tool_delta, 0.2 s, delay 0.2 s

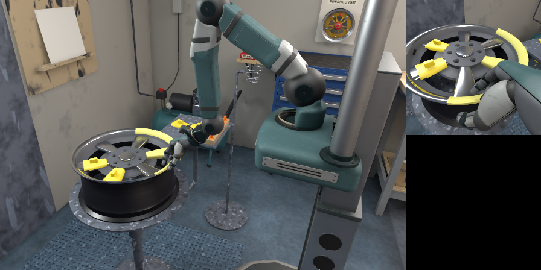R -116 605 920, -47 79 -39, -45 17 88, 23, tips 15 20 124, 15 74 125, 6 43 74. Base. Camera 698, 1 46 89, 100 -2 0

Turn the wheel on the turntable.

R491503507500500500500t500499500i500500500m500500500 B500500500
